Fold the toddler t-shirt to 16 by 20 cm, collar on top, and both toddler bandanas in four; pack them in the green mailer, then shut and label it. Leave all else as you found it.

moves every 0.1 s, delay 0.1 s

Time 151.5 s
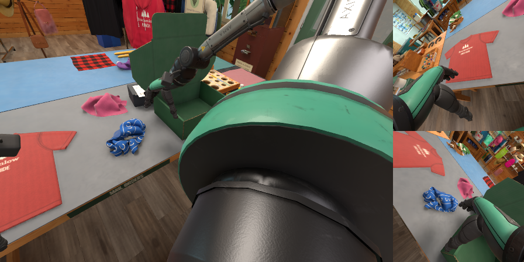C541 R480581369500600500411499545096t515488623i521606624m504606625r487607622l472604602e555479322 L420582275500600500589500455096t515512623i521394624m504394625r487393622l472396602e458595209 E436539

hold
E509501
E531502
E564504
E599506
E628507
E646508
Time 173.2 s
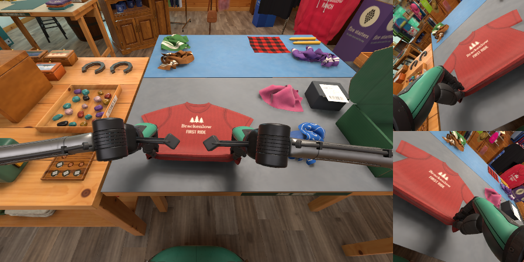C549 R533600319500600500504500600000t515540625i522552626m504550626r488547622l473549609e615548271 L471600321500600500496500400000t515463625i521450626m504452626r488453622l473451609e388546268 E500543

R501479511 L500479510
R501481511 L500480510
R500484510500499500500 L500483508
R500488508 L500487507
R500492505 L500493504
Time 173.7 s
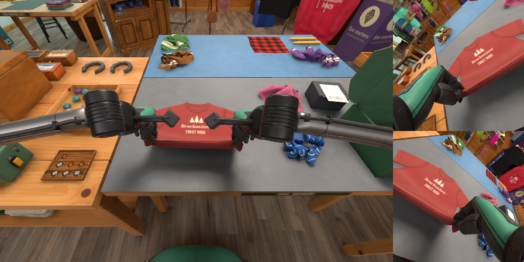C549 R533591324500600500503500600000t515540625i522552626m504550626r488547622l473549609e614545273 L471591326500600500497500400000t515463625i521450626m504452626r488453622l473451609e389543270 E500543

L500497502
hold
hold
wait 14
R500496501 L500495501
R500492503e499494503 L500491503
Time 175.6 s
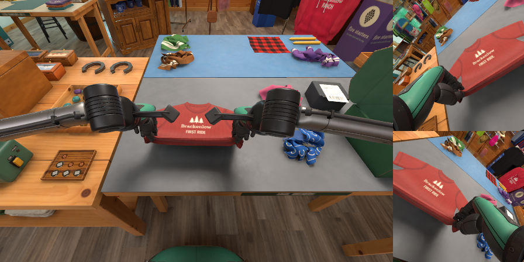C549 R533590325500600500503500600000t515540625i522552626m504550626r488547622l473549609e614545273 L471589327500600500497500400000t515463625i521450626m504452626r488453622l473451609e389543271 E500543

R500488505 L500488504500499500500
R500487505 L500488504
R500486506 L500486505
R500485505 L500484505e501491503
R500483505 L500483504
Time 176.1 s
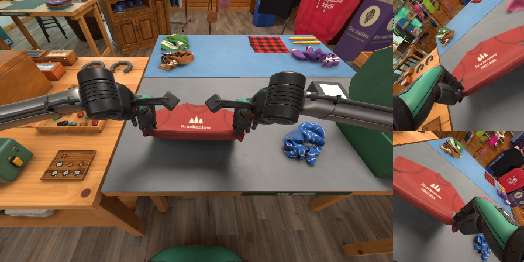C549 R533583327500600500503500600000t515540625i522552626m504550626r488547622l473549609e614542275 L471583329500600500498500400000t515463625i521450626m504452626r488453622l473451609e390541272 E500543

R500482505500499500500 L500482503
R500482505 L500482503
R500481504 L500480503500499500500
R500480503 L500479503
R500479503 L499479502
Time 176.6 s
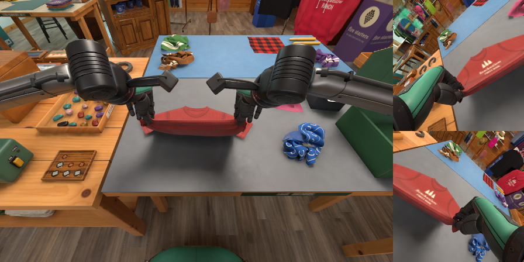C549 R533575330500600500502500600000t515540625i522552626m504550626r488547622l473549609e613539276 L471574331500600500499500400000t515463625i521450626m504452626r488453622l473451609e391537274 E500543

R500478502 L500478501
R500477501500499499500 L500478499
R500477499 L500477498
R500476498 L500476497500499500500
R500476496 L500476496
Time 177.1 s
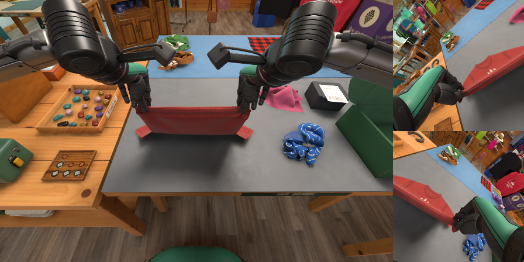C549 R533563330500600500501500600000t515540625i522552626m504550626r488547622l473549609e612535278 L471563330500600500499500400000t515463625i521450626m504452626r488453622l473451609e392534276 E500543

R501475495e500487501 L500475494e502488503
R501475494 L500476493e501487502
R500474493500499500500 L501475492
R500475492 L501476491
R500476492 L501476490
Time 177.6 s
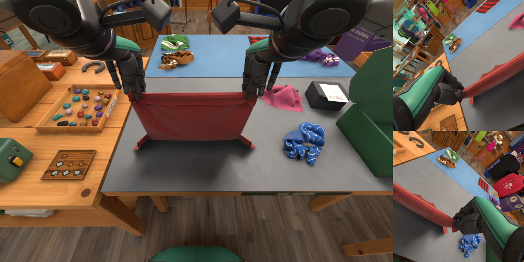C549 R533549326500600500500500600000t515540625i522552626m504550626r488547622l473549609e611529279 L471549326500600500500500400000t515463625i521450626m504452626r488453622l473451609e393528277 E500543

R501477491t506543474 L500477489499499500500
R500478491 L500478489
R500478490 L500479490
R500480490 L500480490
R500480490e501488499 L500480489
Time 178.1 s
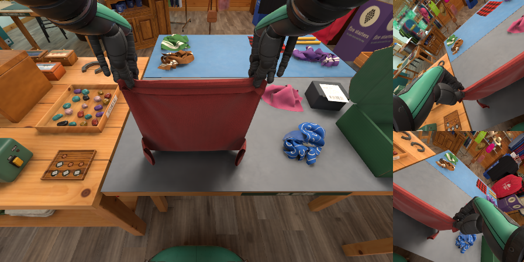C549 R533539321500600500500500600000t515540625i522552626m504550626r488547622l473549609e610525280 L471539321500600500501500400000t515463625i521450626m504452626r488453622l473451609e394524278 E500543

R500481489e501483497 L500481488
R501482487e503481494 L500482486e499486497
R501484486e503481493 L500483486e498481494
R500484486e504482493 L500484486e496478492
R500485485e502484494 L500485486e498481491
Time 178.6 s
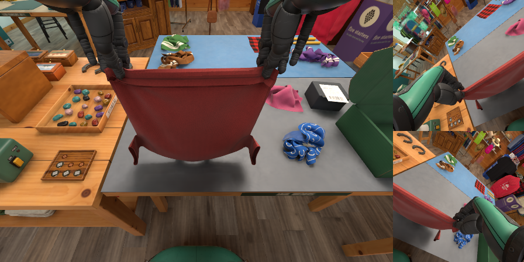C549 R533531315500600500500500600000t515540625i522552626m504550626r488547622l473549609e611516278 L471531314500600500500500400000t515463625i521450626m504452626r488453622l473451609e393517276 E500543

R500485485e502485493 L500486485e499485494
R500487486e502485492 L500487486500500500500e498487494
R500487487e502486493 L500487487e499485492
R500489487e502487492 L500488487e498487493
R500490487e502489492 L500490487e498489494
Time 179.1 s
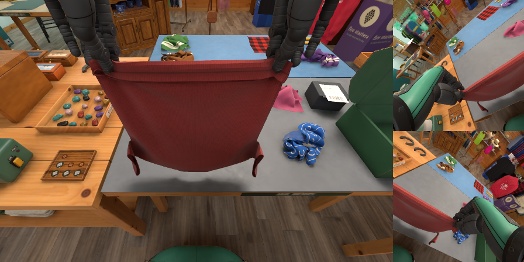C549 R533525309500600500500500600000t515540625i522552626m504550626r488547622l473549609e612509274 L471525308500600500501500400000t515463625i521450626m504452626r488453622l473451609e393509272 E500543

R500491488e502490493 L500491488e499491495
R500492489e501493495 L500492489e499490494
R500493491 L500493491e500492495
R500496494 L500496494e499495496
R500498498
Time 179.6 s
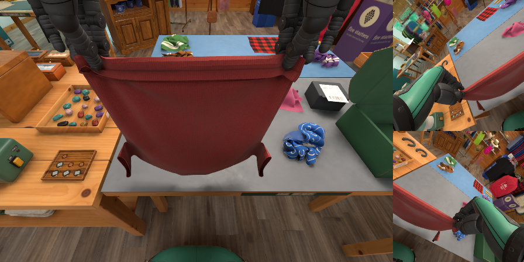C549 R533521304500600500500500600000t515540625i522552626m504550626r488547622l473549609e612505272 L471521303500600500501500400000t515463625i521450626m504452626r488453622l473451609e392505270 E500543

L500500500
hold
hold
hold
hold
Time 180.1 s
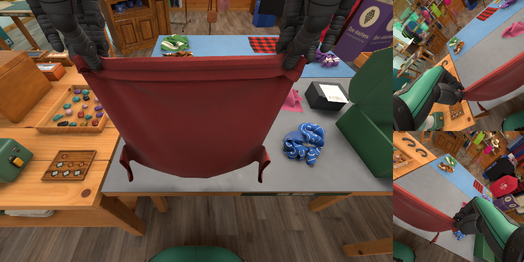C549 R533521304500600500500500600000t515540625i522552626m504550626r488547622l473549609e612505272 L471521303500600500500500400000t515463625i521450626m504452626r488453622l473451609e392505270 E500543

hold
hold
hold
hold
R500503504 L500503504
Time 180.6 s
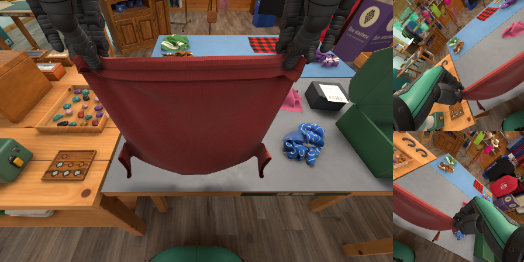C549 R533521304500600500500500600000t515540625i522552626m504550626r488547622l473549609e612505272 L471521303500600500500500400000t515463625i521450626m504452626r488453622l473451609e392505270 E500543

R500506508 L500506508
R500509511 L500508511
R500509513 L500509513
R500510514 L500511514
R500512515 L500512515
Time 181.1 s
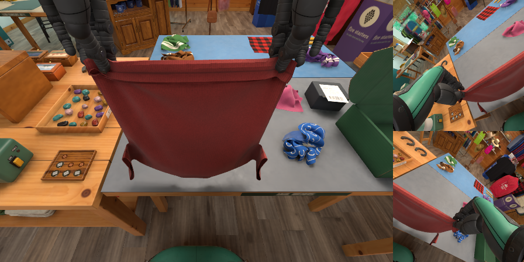C549 R533526310500600500500500600000t515540625i522552626m504550626r488547622l473549609e612508273 L471526309500600500500500400000t515463625i521450626m504452626r488453622l473451609e392507271 E500543

R500513516 L500513517
R500514518 L499514518
R500515519 L500515519
R500516519 L500515519
R500516520 L500516520
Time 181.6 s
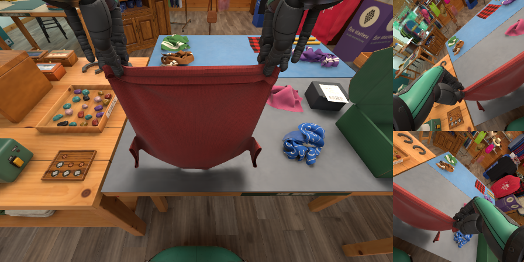C549 R533533318500600500500500600000t515540625i522552626m504550626r488547622l473549609e612512275 L471533318500600499500499400000t515463625i521450626m504452626r488453622l473451609e392511273 E500543

R500517521 L500516521
R500517521 L500517522
R500517522 L500518522
R500518522e499506503 L500518522e502505502
R500518522 L499518522
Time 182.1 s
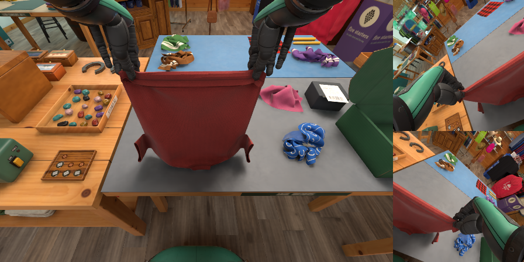C549 R533542329500600499500501600000t515540625i522552626m504550626r488547622l473549609e611516277 L471542329500600499500499400000t515463625i521450626m504452626r488453622l473451609e393515276 E500543

R499518522 L499517522
R499518522 L500519522
R500519522 L500519522
R500519521 L500519522
R500518521 L500518521
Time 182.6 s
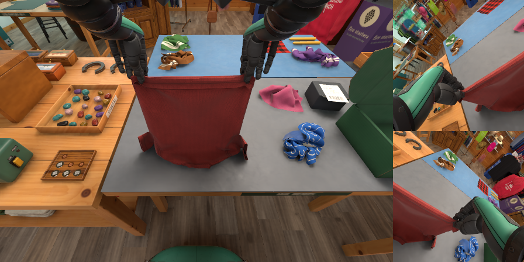C549 R533551341500600500500500600000t515540625i522552626m504550626r488547622l473549609e609520280 L471551340500600499500499400000t515463625i521450626m504452626r488453622l473451609e395519278 E500543

R500518520 L500517520
R500517519 L499517519
R500517518 L500516519
R500516518e495504505 L500516518
R500516518e496503504 L500516517
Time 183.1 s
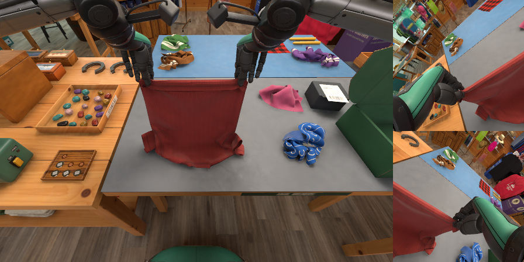C549 R533560350500600499500501600000t515540625i522552626m504550626r488547622l473549609e607523283 L471560350500600500500500400000t515463625i521450626m504452626r488453622l473451609e398523282 E500543

R500514516 L500515516
R500514515 L499514515
R500512513 L500512514
R500511512 L500511512
R499510511 L500510511
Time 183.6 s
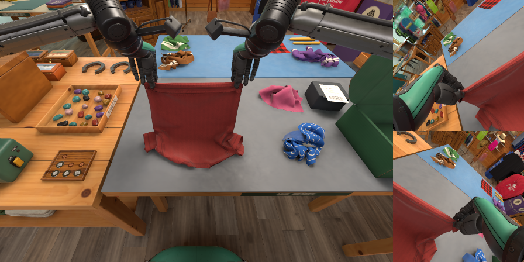C549 R533567358500600500500500600000t515540625i522552626m504550626r488547622l473549609e604526286 L471567358500600500500500400000t515463625i521450626m504452626r488453622l473451609e400526284 E500543

R500509509 L499508509
R500505505 L500505505
hold
hold
hold
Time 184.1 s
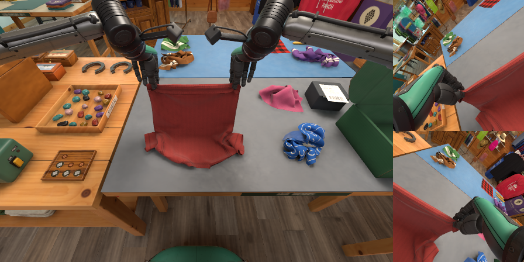C549 R533569361500600500500500600000t515540625i522552626m504550626r488547622l473549609e603527286 L471569360500600500500500400000t515463625i521450626m504452626r488453622l473451609e401527285 E500543

hold
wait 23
R500503504 L500503504e501499501
R500507509 L500507509e504499503
R500510513 L500510513
R500511514 L500511514
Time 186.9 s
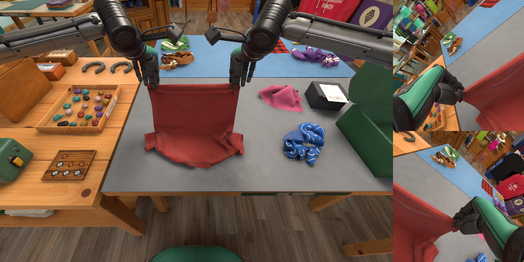C549 R533572364500600500500500600000t515540625i522552626m504550626r488547622l473549609e602528288 L471572363500600500500500400000t515463625i521449626m504452626r488453622l473451609e403527286 E500543

R500513515 L499513515
R500514516 L500514517
R500515518 L500516518
R500517520 L500517519
R500519521 L499517520
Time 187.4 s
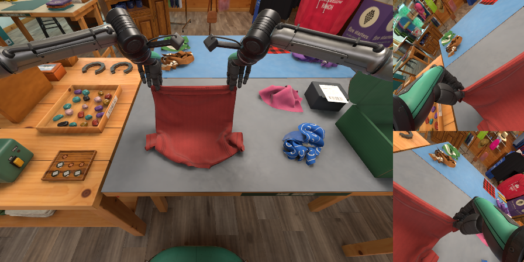C549 R533579372500600500500500600000t515540625i522552626m504550626r488547622l473549609e597531291 L471580372500600500500500400000t515463625i521449626m504452626r488453622l473451609e407530290 E500543

R500519521 L500519521
R500520520 L500520521
R500520521e486506507 L500520521
R500521521 L500521521
R500520521 L500521521e517507508
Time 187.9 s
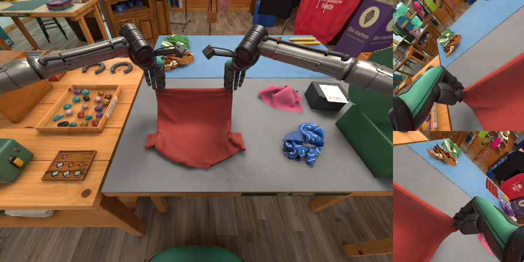C549 R533589383500600499500501600000t515540625i522552626m504550626r488547622l473549609e589535295 L471589383500600500500500400000t515463625i521449626m504452626r488453622l473451609e414535294 E500543

R500521521 L499522521e518507508
R500521521 L499521521
R500522519 L500522520
R499521519 L500521519
R499520518 L500520518
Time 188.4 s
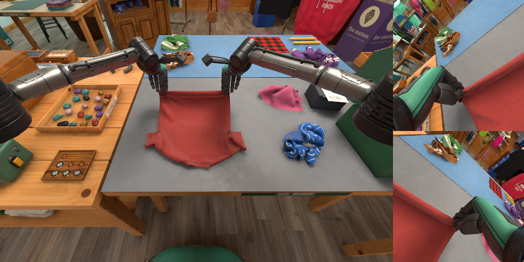C549 R533600393500600499500501600000t515540625i522552626m504550626r488547622l473549609e579540298 L471601393500600500500500400000t515463625i521450626m504452626r488453622l473451609e425539297 E500543

R499520517 L500520516
R500519515 L500519515
R500519514 L500519514
R500517513 L500517513
R500515512 L500516511
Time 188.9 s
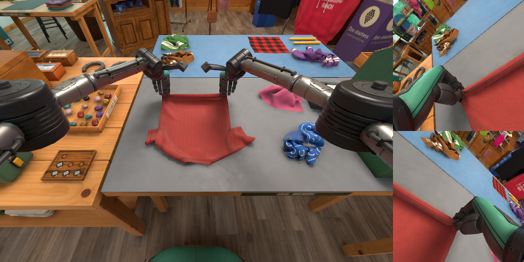C549 R533610401500600499500501600000t515540625i522552626m504550626r488547622l473549609e565546300 L471610401500600500500500400000t515463625i521450626m504452626r488453622l473451609e438545299 E500543

R500512511501500500500 L500513510
R499511507 L500511508
R500508503e468501497 L500507504500500500500
L500503501
hold
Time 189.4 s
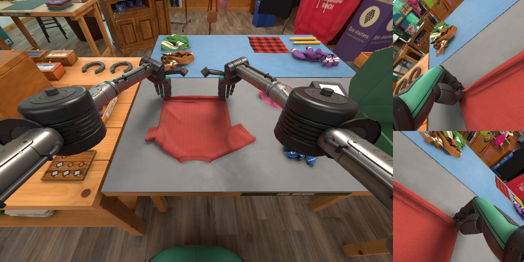C549 R533615404500600500500500600000t515540625i522552626m504550626r488547622l473549609e549547299 L471615404500600500500500400000t515463625i521449626m504452626r488453622l473451609e450547299 E500543

hold
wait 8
Lt506456475
Rt505535481i497479490m501493495r499504500l498504501 Lt504464482i498519491m501506495r499496500l498496501
Rt501510495i499499498m500508499r499515501l497512501 Lt501489495i499499499m500489500r499484501l497488501
Rt500483500i499517500m500522501r499524500l499525501 Lt500514500i500481500m500477500r498474500l499475501
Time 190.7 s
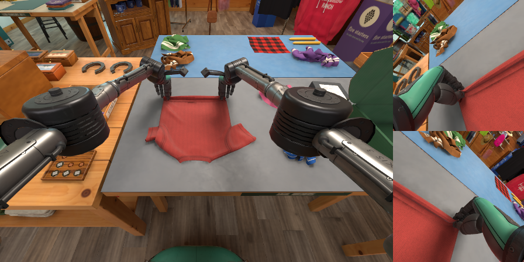C549 R533615404500600500500500600000t515541624i522554627m504552625r487552622l471553610e549547299 L471615404500600500500500400000t515462624i521447626m504449625r487448622l471447610e450547300 E500543

Rt500475501i499518499m501525501r499525500l501522500 Lt500522500i500477500m501479500r500480500l501478500
Rt500472500i499523498m501519500r501514499 Lt500525501i500479499m501484500r502490499
Rt500487500i500512499m500508499r501507499l502508498 Lt500512500i500489499m500491500r502493499l502492498
Rt500498499i500505500m500501499 Lt500503500i500497499
Rt500502500 Lt500499500r500496500
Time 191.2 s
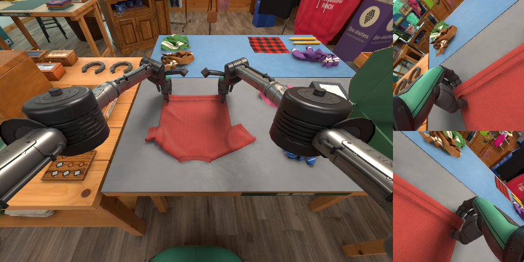C549 R533615404500600500500500600046t515516624i521577625m504577625r487576621l473577609e549547299 L471615404500600500500500400045t515484624i521423625m504424625r488425621l473422609e450547300 E500543

Ri500499500l500501500 Ll500499500
Ri500499500
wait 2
R500496500 L500496500
R499492501 L500492500
R500487501 L500487501
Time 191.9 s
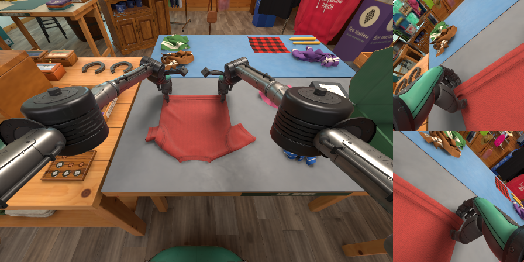C549 R533614405500600500500500600044t515517624i521576625m504576625r487577621l473579609e550546299 L471614404500600500500500400044t515483625i521424625m504423625r488423622l473421609e449547300 E500543

R500486500 L500485500
R501484499 L500483500
R500483499 L499482499
R500482497 L499482497
R500482494 L498482494
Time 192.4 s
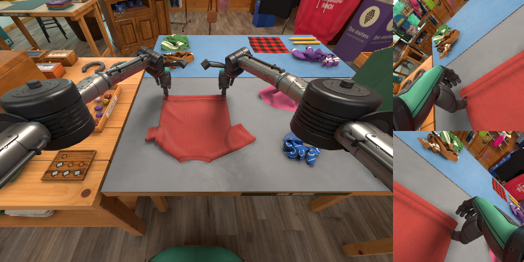C549 R533606404500600500500500600044t515517624i521576625m504576625r487577621l473579609e560543300 L471606404500600500500500400044t515483625i521424625m504423625r488423622l473421609e442543300 E500543

R501482491 L497483491e474489499
R501483488 L496483489
R500485487 L496485487
R501486487 L496486486
R501489487 L496489487
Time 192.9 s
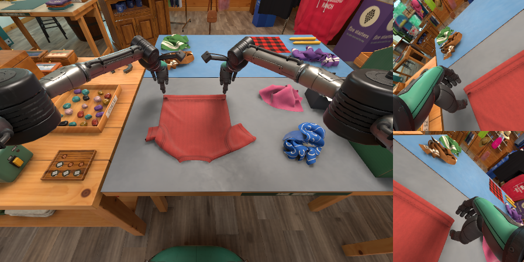C549 R533597398500600501500499600044t515517624i521576625m504576625r487577621l473579609e573539300 L469597398500600500500500400044t515483625i521424625m504423625r488423622l473421609e429539299 E500543

R501491488 L497491488
R500494492 L498494492500500500500
hold
L500499499
R500500500
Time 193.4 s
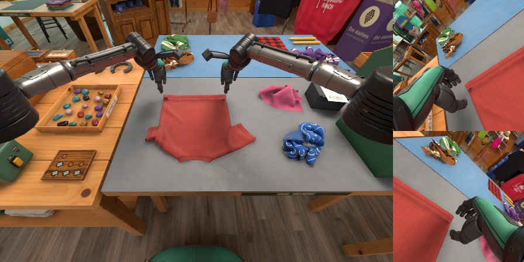C549 R533595396500600500500500600044t515517624i521576625m504576625r487577621l473579609e578538299 L468595395500600500500500400044t515483625i521424625m504423625r488423622l473421609e424537297 E500543

hold
hold
R500499498 L500500499 B501500500
R500500497 L500500497 B503500500
R500500496 L499500495 B505500500
R499501494 L499500494 B506499500
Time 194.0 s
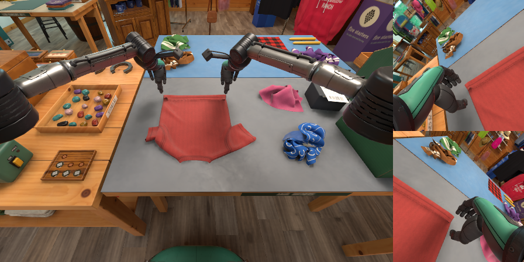C549 R533595395500600500500500600044t515517624i521576625m504576625r487577621l473579609e579538298 L468595394500600500501500400044t515483625i521424625m504423625r488423622l473421609e423537297 E500543

R499500492 L500500493 B507499500
R500499490 L500499490 B509499500
R500499489 L499499489 B511499500
R499500488 L498500488 B512499500
R499501487 L499501487 B513499500
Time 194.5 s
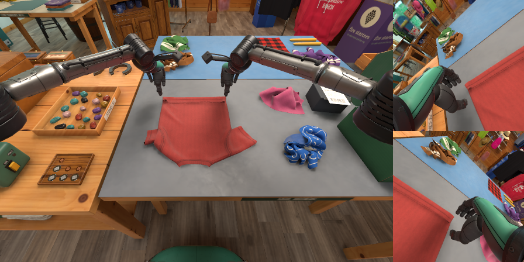C549 R533595390500600501500499600044t515517624i521576625m504576625r487577621l473579609e584538297 L467595389500600500501500400044t515483625i521424625m504423625r488423622l473421609e418537295 E500543

R499500485e511496496 L499500485 B515499500
R498499484 L499499484 B516498500
R499499484 L499500484 B516499500
R498501482 L499501483 B517499500
R499500482 L498499482e487496493 B518499500
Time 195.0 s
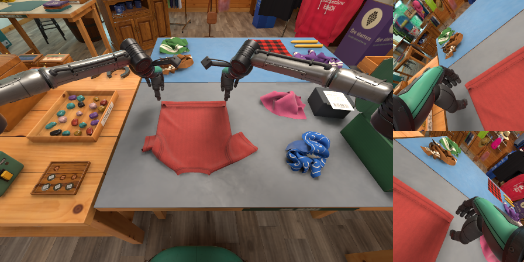C549 R532596382500600500500500600044t515517624i521576625m504576625r487577621l473579609e590537294 L467596381500600500500500400044t515483625i521424625m504423625r488423622l473421609e411537292 E500543

R498500482 L498499482e487495493 B518498500
R499500482 L499500483 B518498500
R499499482 L499500482 B518498500
R498498483 L498499482 B517498500
R498500483 L498500483 B517499500
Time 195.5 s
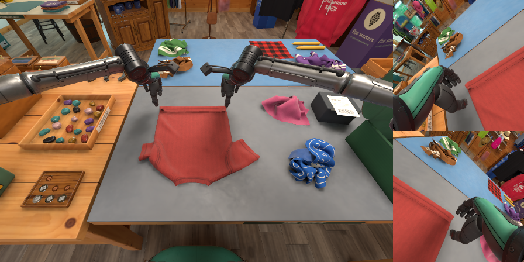C549 R531595374500600501500499600044t515517624i521576625m504576625r487577621l473579609e595537292 L466596373500600500501500400044t515483625i521424625m504423625r488423622l473421609e405536288 E500543

R498500482 L498499483 B517499500
R499500484e507497496 L499499484 B516499500
R499500486 L499501485 B514498500
R499499486 L499500486 B514498500
R499499486 L499499487 B513499500
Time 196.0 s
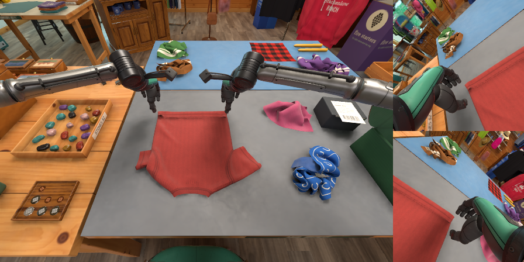C549 R530596365500600500500500600044t515517624i521576625m504576625r487577621l473579609e599537289 L465596365500600500500500400044t515483625i521424625m504423625r488423622l473421609e401536284 E500543

R499500488 L499499489 B511499500
R499500491 L499500490 B509499500
R499499491 L499500491 B508499500
R500499493 L500499493 B507500500
R499500495 L500499495 B505500500
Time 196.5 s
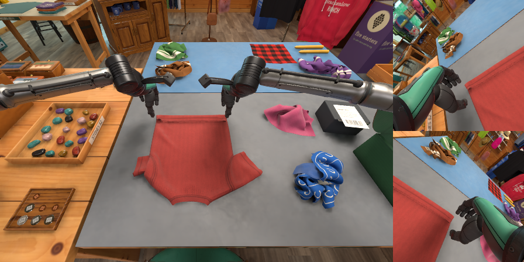C549 R530596361500600500500500600044t515517624i521576625m504576625r487577621l473579609e601537288 L465596360500600500500500400044t515483625i521424625m504423625r488423622l473421609e398536282 E500543

R499500497 L500499497 B504500500
hold
L500499499
hold
R500499499
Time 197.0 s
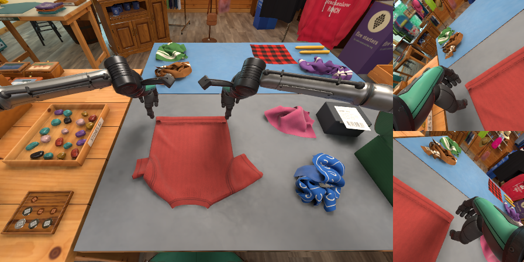C549 R530596360500600500500500600044t515517624i521576625m504576625r487577621l473579609e601537287 L465596359500600500500500400044t515483625i521424625m504423625r488423622l473421609e398536282 E500543

hold
L500500500
hold
hold
R498503497 L504502497
R496506495 L507506495
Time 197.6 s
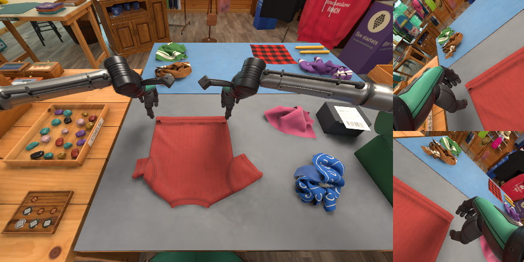C549 R529596359500600500500500600044t515517624i521576625m504576625r487577621l473579609e601537288 L466596359500600500500500400044t515483625i521424625m504423625r488423622l473421609e398536282 E500543

R495510492 L511510493
R494512492 L511511492
R494514491 L512513491
R494516491 L511515492
R494517492 L511517493
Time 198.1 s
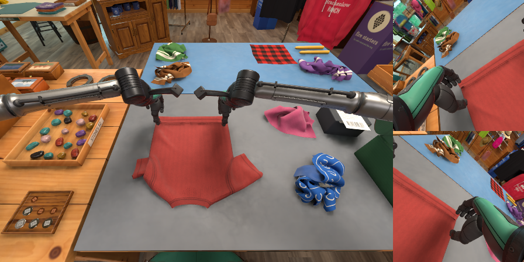C549 R527603355500600500500500600044t515517624i521576625m504576625r487577621l473579609e600540288 L472603355500600500500500400044t515483625i521424625m504423625r488423622l473421609e400539283 E500543

R494517494 L509518493
R495517495 L507519494
R496517496 L506519496
R497518496 L504519497
R497516498e497504501 L503517498e504505502
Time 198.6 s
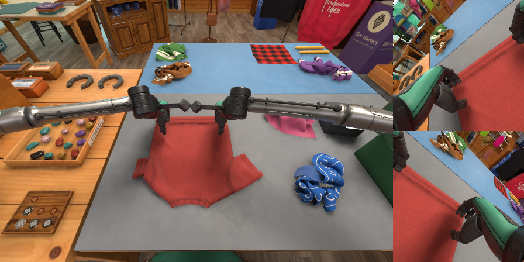C549 R524612353500600500500500600044t515517624i521576625m504576625r487577621l473579609e598545288 L475612353500600500501500400044t515483625i521424625m504423625r488423622l473421609e402544284 E500543

R498514498 L502515498e503503502
R499510499 L502512499
R499507499 L500508499
hold
hold
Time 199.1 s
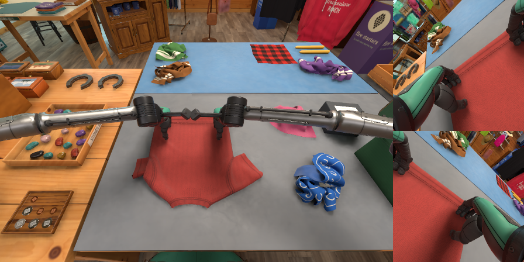C549 R524616352500600500500500600044t515517624i521576625m504576625r487577621l473579609e597546288 L475616352500600500500500400044t515483625i521424625m504423625r488423622l473421609e403545285 E500543

hold
R501499504498500500500 L500499504498500500500
R501498508496500500500 L500498508496500500500
R501498511494500500500 L500498511495500500500
R500498511494500500500 L499498511495500500500
R500498511496500500500 L500498511496500500500
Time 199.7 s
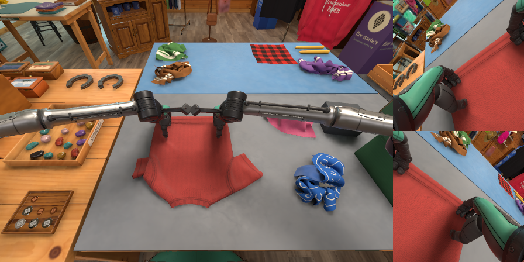C549 R524615356500600493500507600044t515517624i521576625m504576625r487577621l473579609e595545290 L475616356500600494500494400044t515483625i521424625m504423625r488423622l473421609e406544287 E500543

R500498511 L499498511
R501499512 L500499511499500500500
R501499512 L499499512
R500499512 L499499512
R501499512500500500500 L499498512
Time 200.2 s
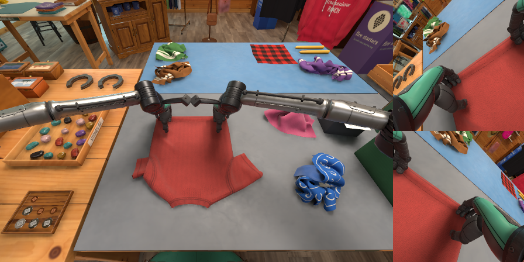C549 R524615362500600492500508600044t515517624i521576625m504576625r487577621l473579609e592545292 L474616362500600491501491400044t515483625i521424625m504423625r488423622l473421609e409544289 E500543

R500498511 L500498512
R500497511e494496504 L500497512
R500496512 L499497512
R501496512 L499496511
R501498511 L499497511
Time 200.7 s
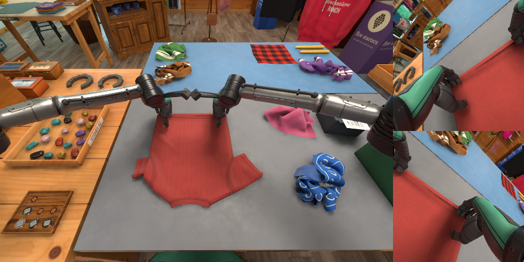C549 R524614367500600491500509600044t515517624i521576625m504576625r487577621l473579609e589544294 L474615367500600491500491400044t515483625i521424625m504423625r488423622l473421609e412544291 E500543

R501499512 L499498512e507496504
R501499512 L499499512
R500498512 L499499512
R500499511 L499499511
R501499511 L500499511
